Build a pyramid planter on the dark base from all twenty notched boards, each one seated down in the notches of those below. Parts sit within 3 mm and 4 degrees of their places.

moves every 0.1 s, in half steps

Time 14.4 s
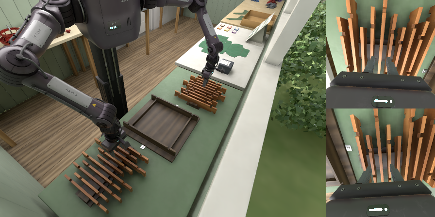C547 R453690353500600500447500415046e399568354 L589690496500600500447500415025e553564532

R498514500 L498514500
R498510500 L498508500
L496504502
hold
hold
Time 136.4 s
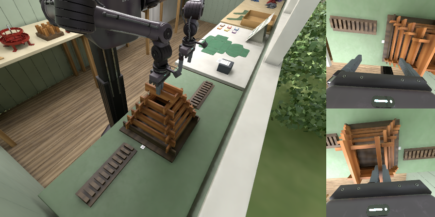C547 R503634405500600500447500415009e445535369 L539630462500600500447500415110e553539531

hold
R496498500
hold
hold
hold
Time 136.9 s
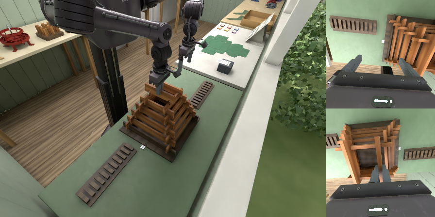C547 R503634405500600500447500415009e445535369 L539630462500600500447500415110e553539531

R494500498 L496498498
hold
hold
hold
hold
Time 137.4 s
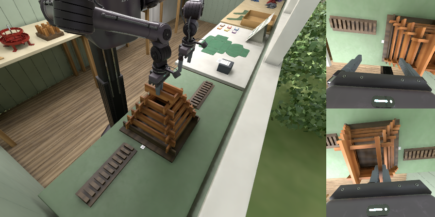C547 R503634405500600500447500415009e445535369 L539630462500600500447500415110e553539530

R498504500
R498508498
R496514498
R496518500
R496518500
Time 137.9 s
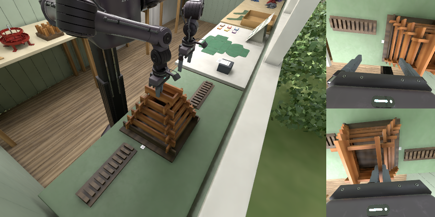C547 R503638404500600500447500415009e446537369 L539630462500600500447500415110e553539530

R498514500
R498512500
R496512500
R496512500
R496510500
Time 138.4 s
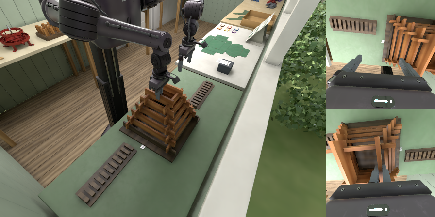C547 R503642404500600500447500415009e446539369 L539630462500600500447500415110e553539530

R496506500
hold
hold
R496500500500500500513
hold
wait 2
